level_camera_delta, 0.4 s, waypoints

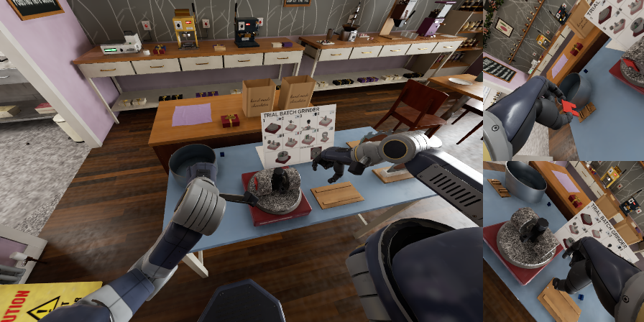R 290 451 357, 0 100 0, -54 0 84, 32, tips 15 15 124, 15 79 125, 6 43 75, -10 40 66, -21 39 60. L -108 418 285, -23 94 24, 5 26 -96, 16, tips 15 -26 124, 15 -68 125, 7 -45 63, -10 -42 56, -22 -41 51. Base. Camera 687, 0 73 68, 100 0 0

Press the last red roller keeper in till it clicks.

R500500500500500500501t500500500i500500500m500500500r500500500l500500499 L515477476500504502484t502484496i502515496m500500500r500500500l501500500 B500500500
